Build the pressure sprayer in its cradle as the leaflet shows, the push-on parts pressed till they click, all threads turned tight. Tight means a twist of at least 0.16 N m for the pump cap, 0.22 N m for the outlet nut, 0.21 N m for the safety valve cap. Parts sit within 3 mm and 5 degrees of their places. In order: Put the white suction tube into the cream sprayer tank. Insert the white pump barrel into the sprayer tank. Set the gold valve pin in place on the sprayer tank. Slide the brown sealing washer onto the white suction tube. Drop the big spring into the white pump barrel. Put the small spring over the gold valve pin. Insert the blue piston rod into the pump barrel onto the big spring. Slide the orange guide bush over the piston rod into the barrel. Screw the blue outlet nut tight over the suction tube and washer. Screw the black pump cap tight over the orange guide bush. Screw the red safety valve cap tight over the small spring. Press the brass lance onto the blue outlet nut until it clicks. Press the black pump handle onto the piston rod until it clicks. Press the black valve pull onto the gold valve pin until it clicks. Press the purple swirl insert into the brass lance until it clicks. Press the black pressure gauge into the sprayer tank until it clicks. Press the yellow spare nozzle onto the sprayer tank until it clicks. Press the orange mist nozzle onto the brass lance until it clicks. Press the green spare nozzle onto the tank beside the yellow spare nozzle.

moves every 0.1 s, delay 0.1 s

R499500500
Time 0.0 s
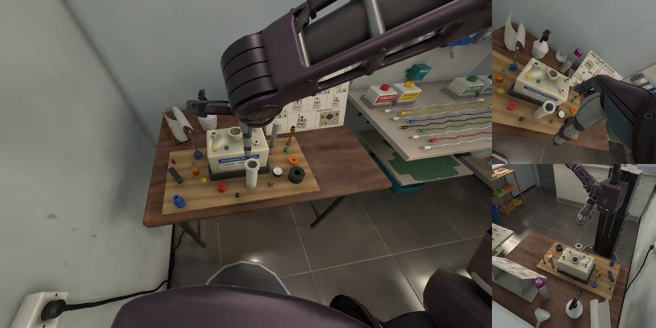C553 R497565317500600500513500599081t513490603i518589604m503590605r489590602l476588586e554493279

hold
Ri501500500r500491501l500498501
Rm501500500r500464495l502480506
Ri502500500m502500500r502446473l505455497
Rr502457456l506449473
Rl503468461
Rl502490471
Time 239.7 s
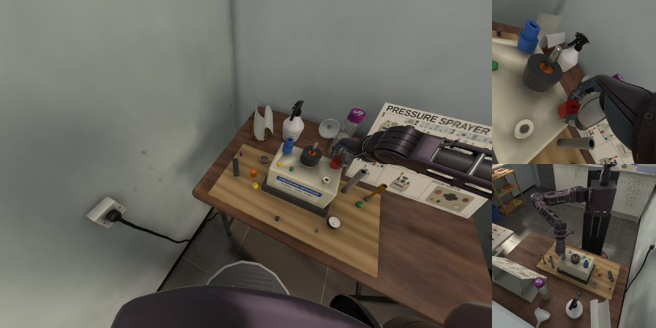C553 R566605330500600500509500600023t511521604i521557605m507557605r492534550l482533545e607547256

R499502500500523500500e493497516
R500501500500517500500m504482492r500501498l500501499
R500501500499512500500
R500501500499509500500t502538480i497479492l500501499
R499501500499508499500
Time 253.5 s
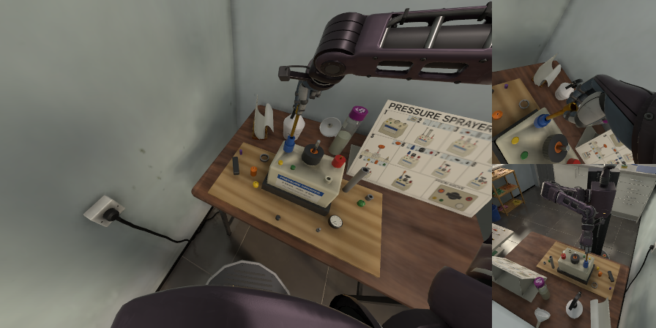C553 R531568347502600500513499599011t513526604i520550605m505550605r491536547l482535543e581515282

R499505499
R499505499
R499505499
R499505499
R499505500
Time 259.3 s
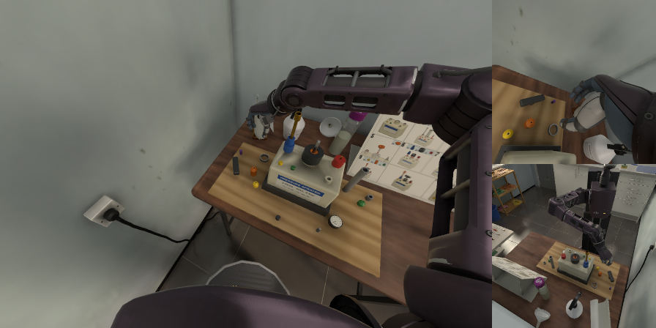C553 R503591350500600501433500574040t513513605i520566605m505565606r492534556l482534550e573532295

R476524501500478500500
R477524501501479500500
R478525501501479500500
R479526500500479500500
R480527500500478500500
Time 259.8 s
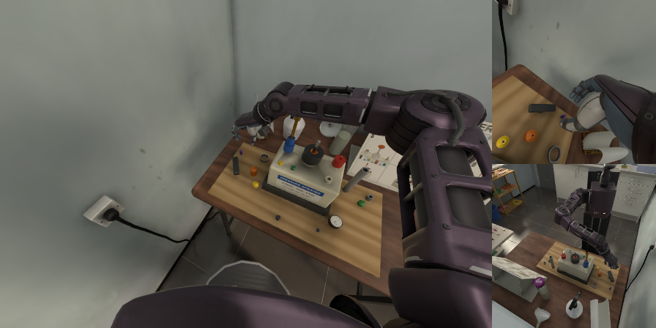C553 R491604351500600500410499543040t513513605i520566605m505565606r492534556l482533550e564547301

R483528500500478500500
R485529501501479499500
R487531500501479499500
R489531500500479500500
R493532500500479500500
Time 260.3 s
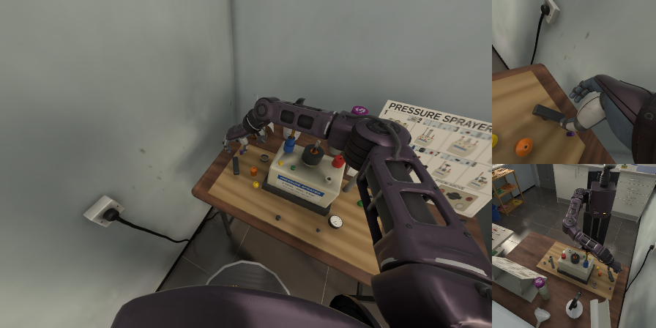C553 R485618351500600500400500509040t513513605i520566605m505565606r492534556l482533550e553562304

R496531500500480500500
R498521500501487499500
hold
R500500500501499500500
hold
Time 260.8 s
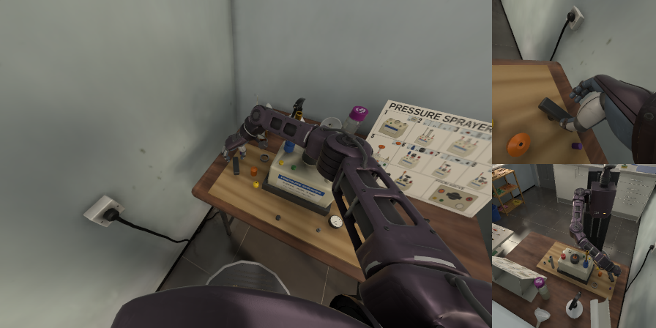C553 R483627351500600500400500490040t513513605i520566605m505565606r492534556l482533550e545569304

R500499499500500500500
hold
R500506499e498499500
R501516498
R501525498
R500528498
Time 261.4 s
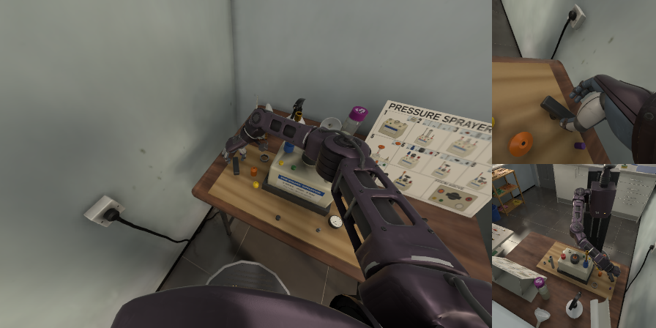C553 R484632351500600500400500490040t513513605i520566605m505565606r492534556l482533550e544571304

R499521499
R499511499500500499500
hold
hold
hold
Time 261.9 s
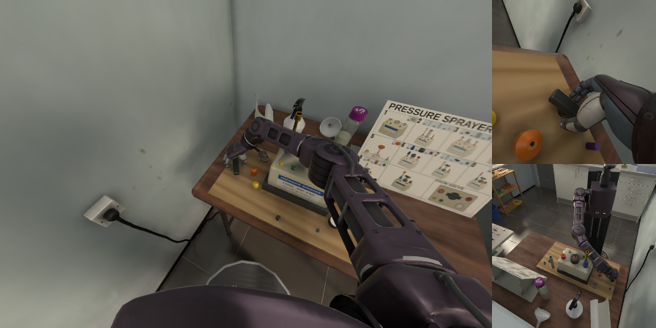C553 R484638351501600500400501490040t513513605i520566605m505565606r492534556l482533550e541575303

R499499499500501500500t500505500i500495500m500494500
R499498499
Rt500505500i500495500m500494500
Rt500505500i500495500m500494500
Rt500504500i500495500m500494500
Rt500505500i500495500m500494500
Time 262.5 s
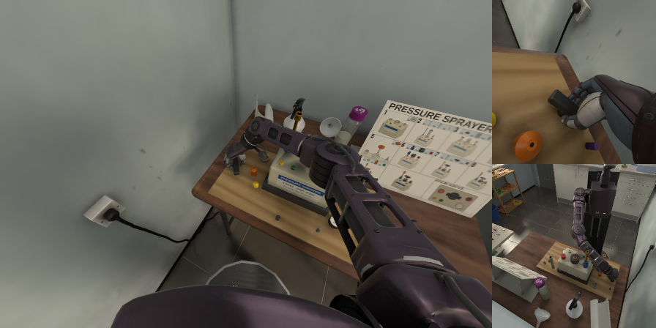C553 R484637351500600500400500491025t513520605i520558605m505556606r492534556l482533550e542574303

R499500499t500505500i500495500m500494500
Rt499500500i500495500m500499499
Rt500503500i500499500m500498499
Rt501510498i499497499m500495498r500500499
Rt502518495i499495498m500492497r500500497l500500498
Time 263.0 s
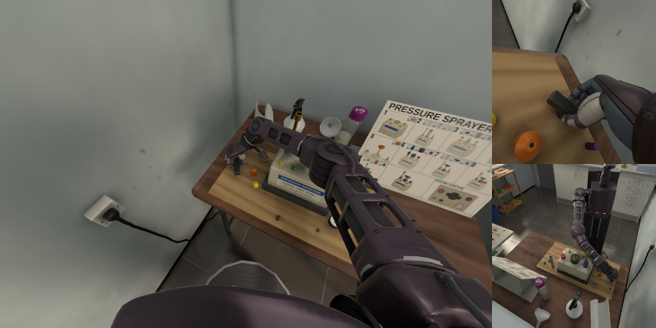C553 R484637351500600500400500491021t513521605i520554606m505554606r492534556l482533550e542574303

R499498499t502520493i499492497m499490496l501500498
R499489498t502519494i499491497
R498479497501501500500t501519494i499490497m499489496r500500498l501501498
R498474495501507500500r500500498
R498475493500513500500r500500498l500500498
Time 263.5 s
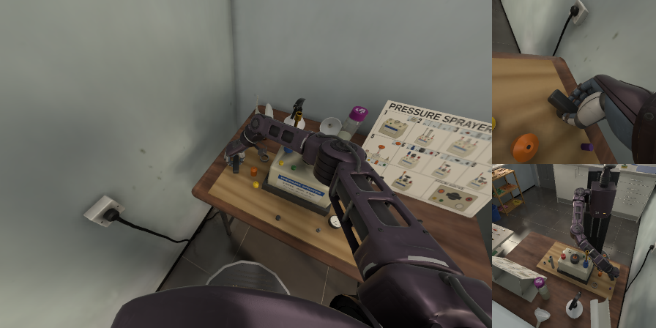C553 R483632350500600500400500492019t513522604i520554605m505553606r492534552l483533547e544572303

R497477492500518500500e526477500
R497478491500520500500r500500498l500500498e524473500
R498479491500521501500e521469500
R500479491499521501500e518469499
R502479491499521501500t502519494r500501498l500501499
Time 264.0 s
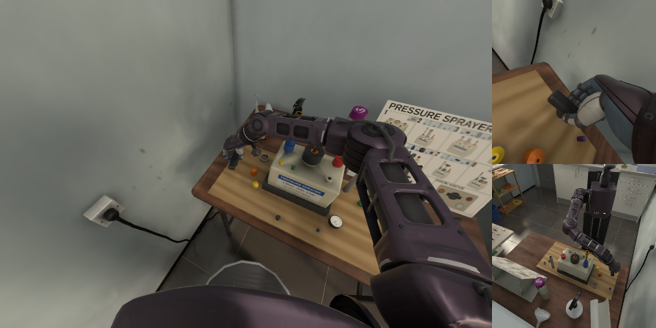C553 R483621346500600501403500526019t513522604i520554605m505553606r492534549l482533544e557558304

R503480491499521500500
R504480491500522500500
R505481491500521500500
R507481490499521500500
R509482490499521500500
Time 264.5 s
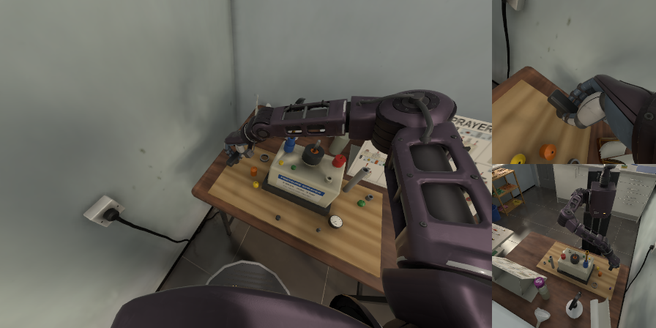C553 R486611342500600500418500557019t513522605i520554605m505553606r492535548l482534544e561543302

R510482491500522500500r500501499l500501499
R510483491500522500500
R511484491500521500500e508489495
R511484491500521500500
R512484492500521500500
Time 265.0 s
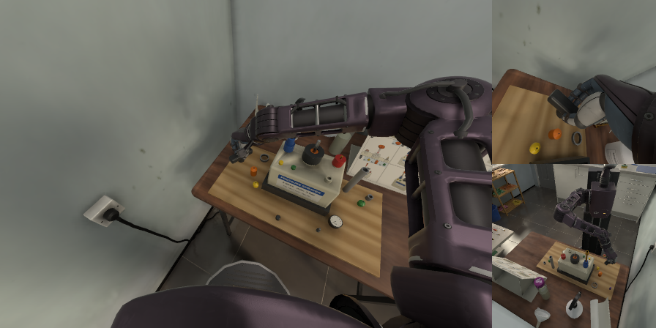C553 R491604338500600500443500582019t513522605i520554605m505553606r492536547l482535543e566537300

R513485492500521500500
R514486492500521500500
R515487491500521500500
R515488491499521500500
R515488492499521499500e501488497
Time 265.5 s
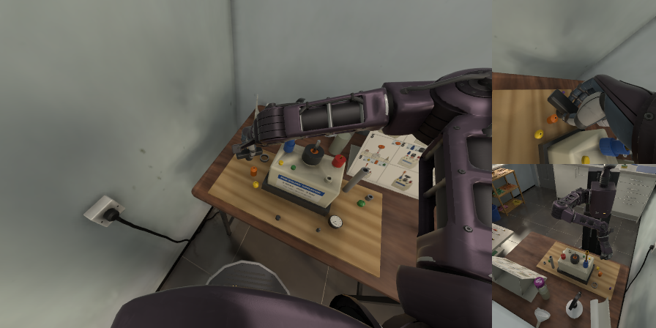C553 R498597334499600500474500597019t513522605i520554605m505553606r492536547l482535543e569534298

R515487492500521499500e498481496
R515488492500521499500e495475495
R515488491500521500500e494473494
R515488492500521500500e493473494
R515488492500521499500e492472493
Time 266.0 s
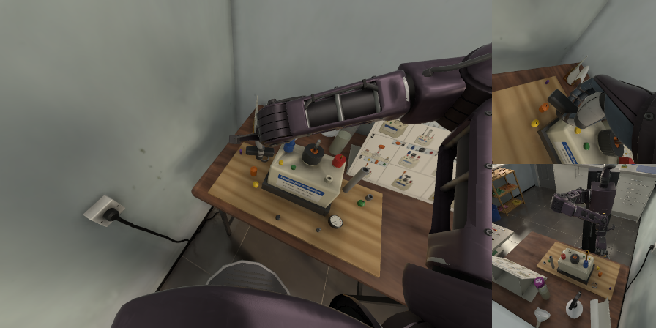C553 R506592331499600500506500600019t513522605i520554605m505553606r492536547l482535543e568526296

R515488492499521499500e491473492
R516488493499521500500e491472490
R518487494500520500500e493473489
R525485495500516499500e502475484
R533482497500512499500e516482479
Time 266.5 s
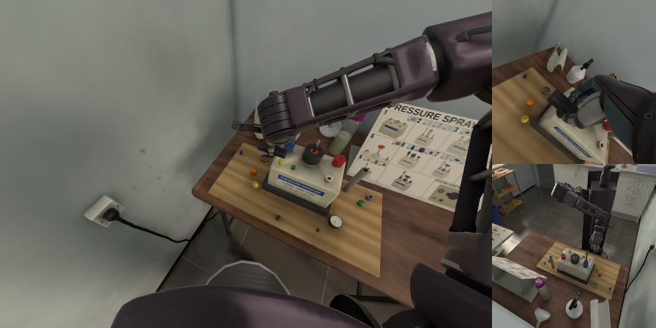C553 R516586328500600500541500591019t513522605i520554605m505553606r492536547l482535543e565511290

R543480502e533490473
R550480508500503500500e542498469
R554482514e542503469
R552485517e537507471
R543491516
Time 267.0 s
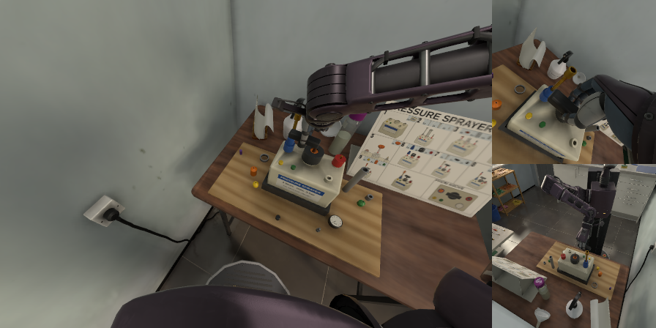C553 R537578331499600500547500588019t513522605i520554605m505553606r492536547l482535543e579509279

R531498512
R517501507
hold
hold
hold
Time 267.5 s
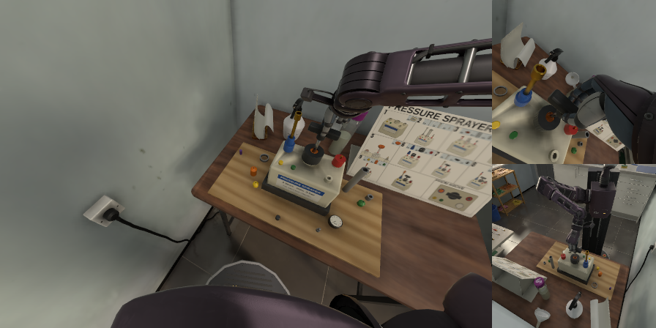C553 R548576336500600500546500589019t513522605i520554605m505553606r492536547l482535543e587512273

hold
hold
hold
R498500500
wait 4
R499500501500497499500
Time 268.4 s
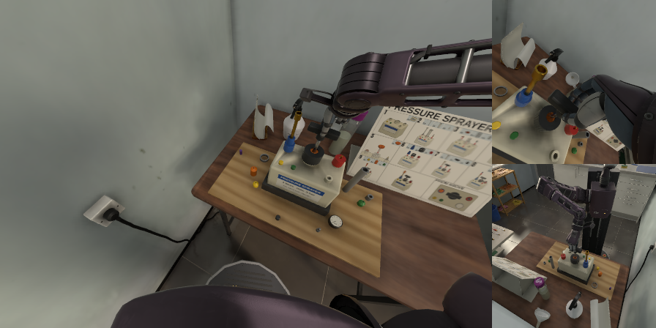C553 R548577336500600500547500589019t513522605i520554605m505553606r492536547l482535543e587512273

R500501503500494498500
R500503502500494498500
R500505501
R499506499
R499506499
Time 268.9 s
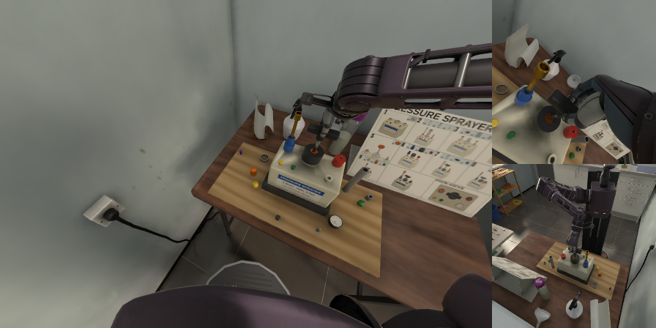C553 R548578337502600500541499591019t513522605i520554605m505553606r492536547l482535543e588514273

R499506499
R499506500
R499506500
R498505500
R498505499
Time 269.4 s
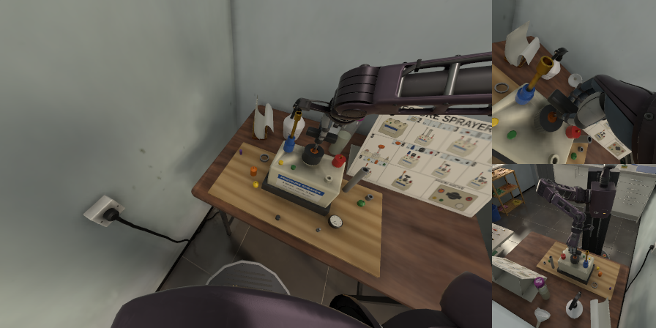C553 R548582337502600500541499591019t513522605i520554605m505553606r492536547l482535543e588515274

R499506499
R499505499
hold
hold
R499501500
hold
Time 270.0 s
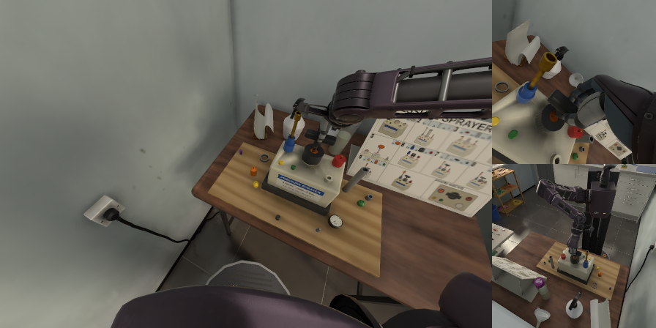C553 R548583337502600500541499591019t513522605i520554605m505553606r492536547l482535543e588516275

Rt501515496i498492498m500492497
Rt500505499i499497499m500497499
Rt500499500i500501500m500501500
Rt500497500i501503500m500503500
R499499500t500496500i501506500m500505500
R499490499t500491500i500510500m500513499r500500503l500499503e499493496
R499481499t500494500m500510500r500499503e499489493
R499483498t500497500i499504500m500506500r500499506l501498505
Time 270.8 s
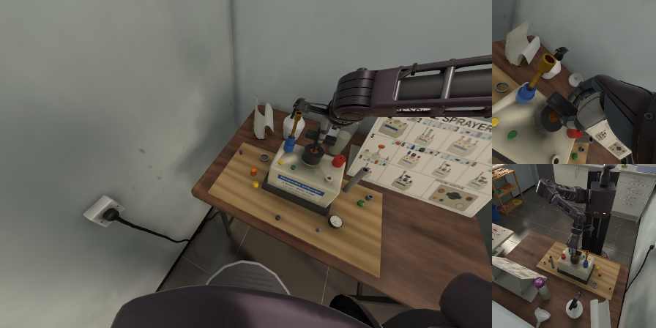C553 R548581337502600500541499591035t513514605i521562605m505562606r492535549l482535544e588515274

Rl500500503
Rt500501500m500499500r500499504l500500502
Rr500500502l500500501
Rl500500501
R498499500500500501500t500506500i500495500m500494500r500500501l501499502
R498498500
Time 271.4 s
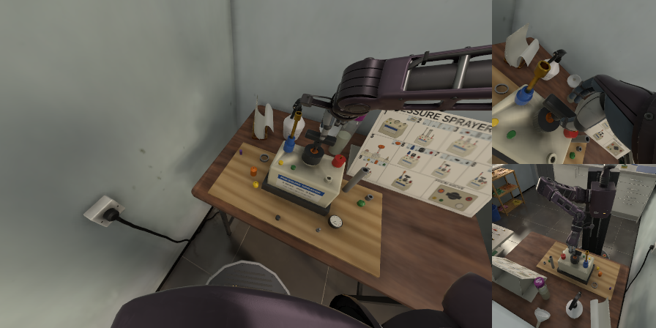C553 R548578337502600500541499591038t513514605i520564605m505565606r492534555l482534548e587513273

R499498499500500502500t500505500i500495500m500494500
Rt500505500i500495500m500494500
R499499499t500505500i500495500m500494500
Rt500505500i500495500m500494500
Rt500505500i500495500m500494500
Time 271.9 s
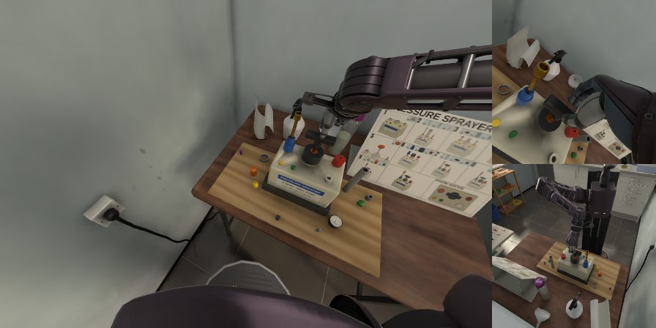C553 R548578336500600500541500591022t513522605i520556605m505555606r492534555l483533550e588513272

Rt500505500i500495500m500494500
Rt500505500i500495500m500494500
Rt500505500i500495500m500494500
Rt500506500i500494500m500494500
Rt500506500i500494500m500495499
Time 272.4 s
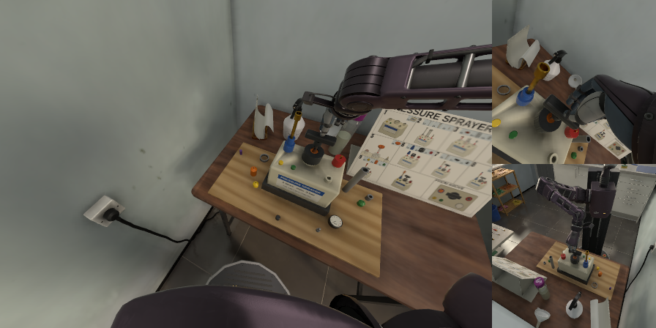C553 R548578337500600500541500591005t513530605i520548606m505545606r492534555l483533550e588513273

R499501499t500506499i500494499m500497499
R499504499i500497499m500498499
R499507499t500508497i499496498m499496498r500500499l500500499
R499508500t500507498i499497499r500500497l500500498
R499508500t500504499i499499500m500498499
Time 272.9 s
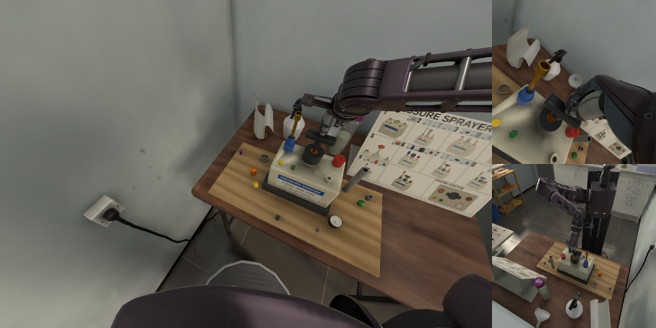C553 R548579337500600500541500591000t513535604i520542605m505541605r492534555l482533549e588514273

R499510500t501508497i499496499m500496498l500500498
R500513500t502513494i498494497m500493496r500500498l500500498
R500516500r500500498
R500517500r500500498l501501498
Rr500500498
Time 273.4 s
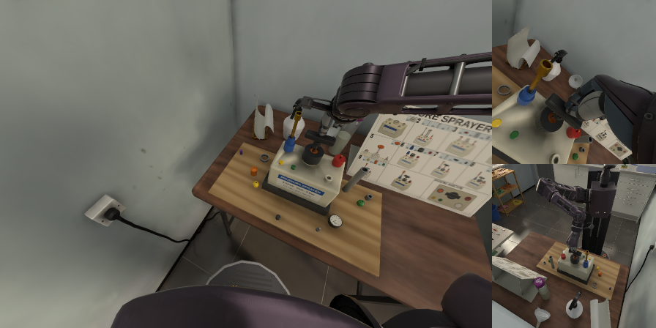C553 R548580337500600502541498591000t513536604i519543605m506540604r492534551l482533546e589515274

hold
R501516501r499500498l500500498
hold
R501514500t501513495m498495498
R500506500499500500500t501506497i500499499m499500499r500500501l500500501
R498497499500499500500t500492501i501510501m500511501r500499502l500500503
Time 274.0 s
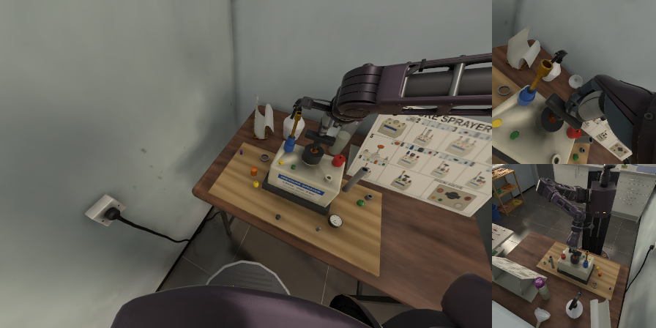C553 R548580337499600502541499591000t513536603i519543605m505540604r492534549l482534544e589515274

R495490496500494500500t500483501i501516501m500520501r500500504l500499503
R491485491500487500500t499482501i501517500m500518501r500500504e505492487
R487487483500482500500i500510500l500500501e510498485
R485494478500480499500l500500501e516509486
R484501476500479499500r500500502l500500501
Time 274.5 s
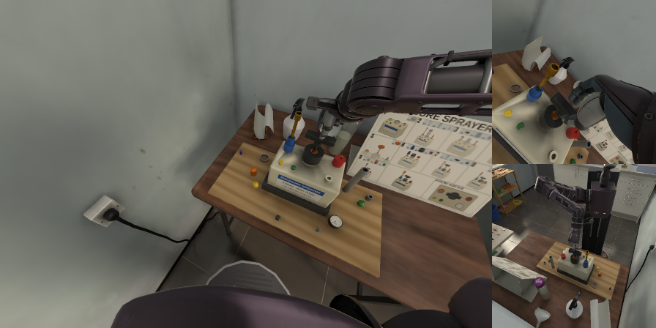C553 R544576332499600502524499597029t512519604i520560605m505560605r492533553l482533547e591514269

R484505477500478500500l500500501
R483506477500478500500l501500501
R483507477500479500500r500501501l501500501
R483507477500479500500l500500501
R484508477499478500500l500500502
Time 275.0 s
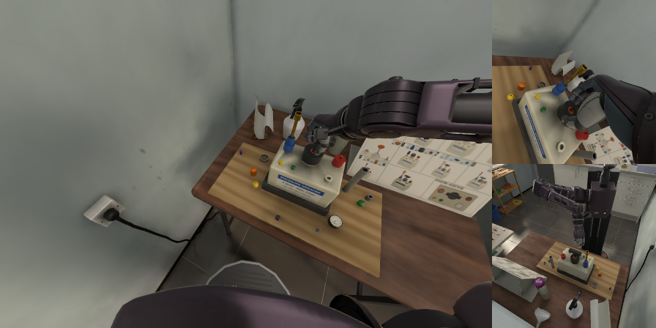C553 R536578320499600502485498599031t512518604i520561605m505561605r492534555l482533549e598520263

R484509477499478500500
R484509477499479500500e505505494
R484510478500479500500e504504495
R484511479500479500500
R485515480500479500500
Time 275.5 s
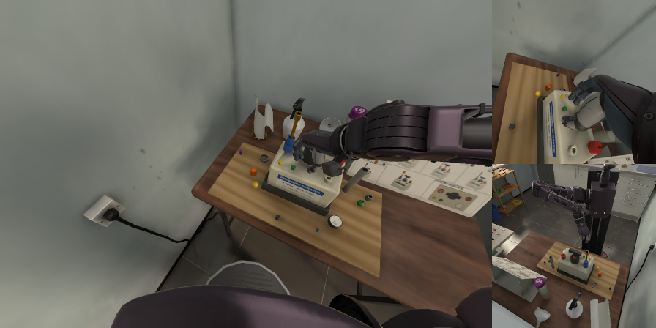C553 R529583310499600501451499587031t512518604i520561605m505561605r492534556l482533550e600523261

R487517481499479500500e506517501
R488520483500478500500e505520503
R489522486500478500500
R491524488500479500500
R492525490499479499500e503519507
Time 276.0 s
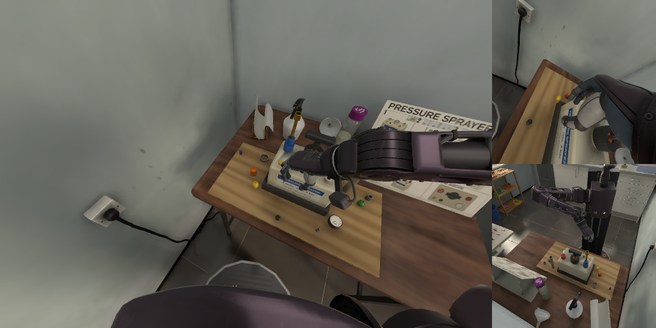C553 R524593302499600501424499565031t512518604i520561605m505561605r492534556l482533550e602530263

R494526492500479499500e501519508
R495528494500480500500e499521509
R496535495500483500500e499524510
R496543496500488500500
R497551497500494500500
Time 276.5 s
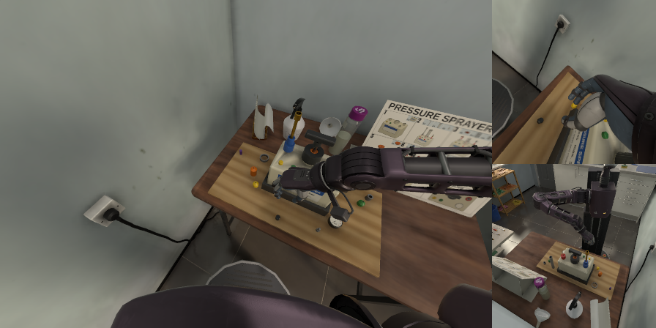C553 R522609299500600500408500539031t512518604i520561605m505561605r492534556l482533550e601541268

R498557498
R499555499
R500546500
R500527499
R499511499
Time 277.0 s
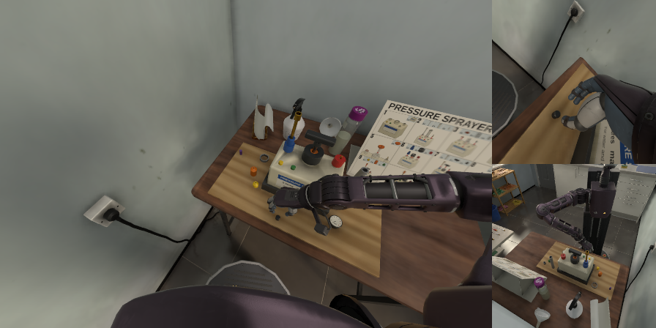C553 R522632298500600499407500538031t512518604i520561605m505561605r492534556l482533550e599556272

hold
hold
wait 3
R500500500
hold
hold
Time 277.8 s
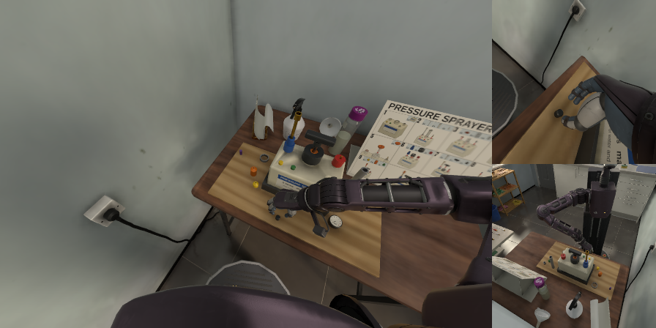C553 R522632299500600500407500538031t512518604i520561605m505561605r492534556l482533550e599557272

R499499500
hold
hold
R498511499
R498522499500500499500
R499527499
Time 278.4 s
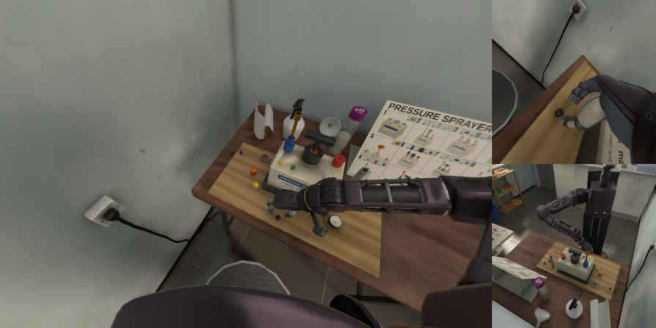C553 R521634299500600500407500538031t512518604i520561605m505561605r492534556l482533550e599557272

R499524500
R499515500
hold
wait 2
R500500499t500504500i500495500m500495500
R500500499501500500500
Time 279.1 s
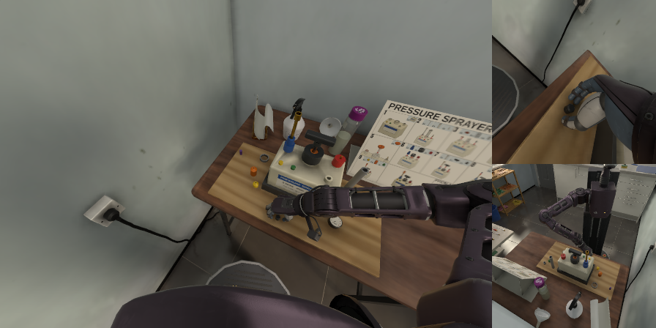C553 R521642299500600500407500538031t512518604i520561605m505561605r492534556l482533550e597564273

Rt500504500i500495500m500495500
Rt500503500i500494500m500495500
Rt500503500i500495500m500495500
Rt500503500i500494500m500495500
Rt500503500i500494500m500495500
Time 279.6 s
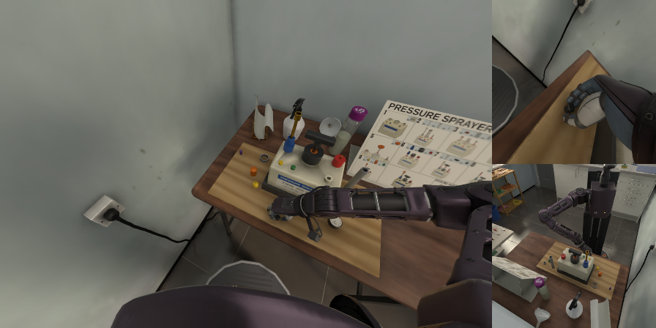C553 R522642298500600501407500538016t513523604i520552606m505552605r492534556l482533550e598564272

Rt500503500i500494500m500495500
Rt500504500i500494500m500495500
R499498500t500502499i499498499m500499499
R499489500t501507498i499497498m500498498r500500499l500500499
R499478500t501512496i498496497m499496497r500500497l501500498
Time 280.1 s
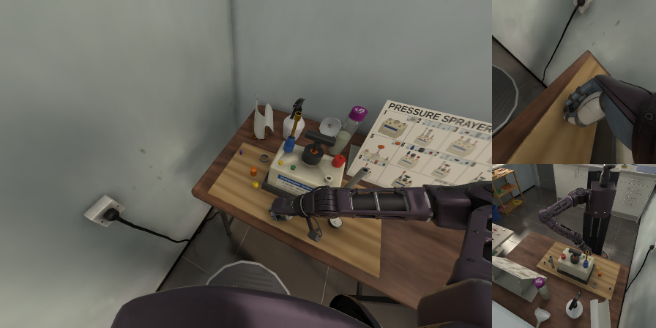C553 R522642298500600500407500538011t512524604i520547606m506548605r492534556l482533550e598563272

R500463500500503500500t501513497i499494498m499495498e508473496
R501452501500506500500l501500498e510470491
R506445504500512500500t501511497r500500498l500500498e512470484
R511444508500516500500r500500498l500500498
R518446512500519500500r500500498l500500498
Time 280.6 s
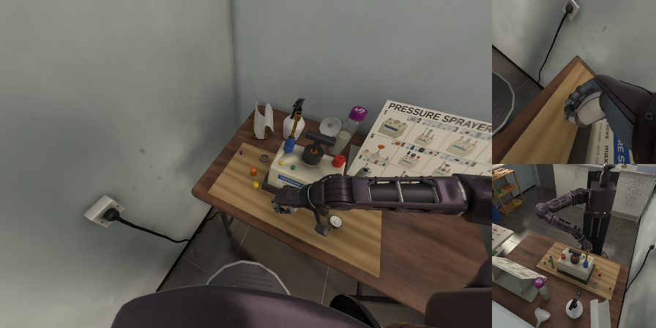C553 R523621300500600501412500548009t512526604i521547606m505548605r492534552l482533547e603550267

R523449516500519500500
R527453519500519500500i498493497m500494497r500500498l500501498
R530455522500520500500
R533458524499520500500
R535459525499520500500i498495498m500495498r500501498l500501498
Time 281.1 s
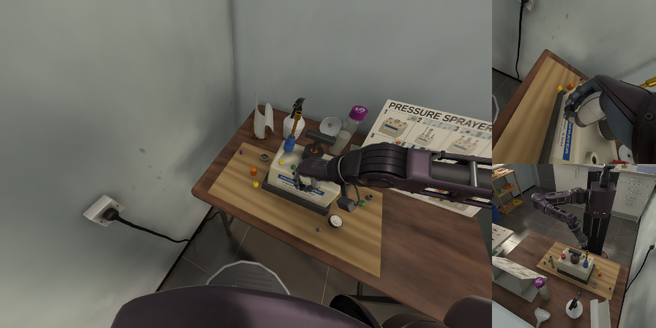C553 R534599307500600501429499571008t512526604i521546605m505548605r492534550l482534545e607542256

R535460525500519500500e503486484
R535460525501519500500e502487487
R535460525500519499500
R536463525500520499500r499501499
R537476527500520500500
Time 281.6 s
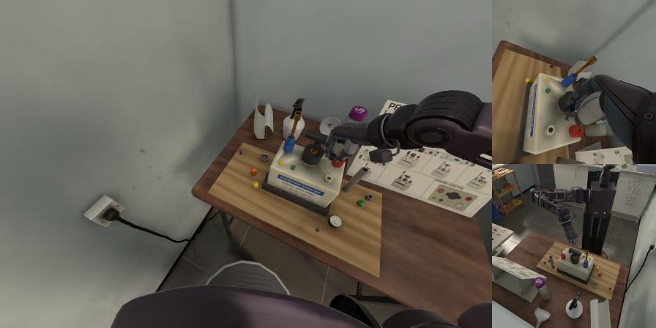C553 R552580319500600500456499590009t512526604i520547605m505548605r492535548l482535543e608537249

R536493526500519500500
R528520520500516499500
R516541512500513499500
R506548505500508499500
R501540502
